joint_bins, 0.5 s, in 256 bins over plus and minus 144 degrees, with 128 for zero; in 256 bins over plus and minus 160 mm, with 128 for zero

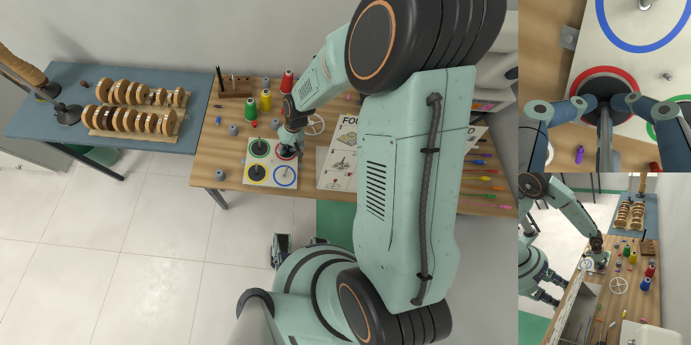R joints -18 37 111 -6 24 -56, 416 148 45, 0 0 -100, 18 98 0, 19, tips 0 -18 145, 15 8 144, -16 9 145. Torso joints 267. Base. Camera 30 217 739, 36 4 -93, 11 -99 0

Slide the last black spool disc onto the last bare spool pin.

129 116 127 129 141 128 66 128 125 128 131 130 128 125 129 128 128 128 128 128
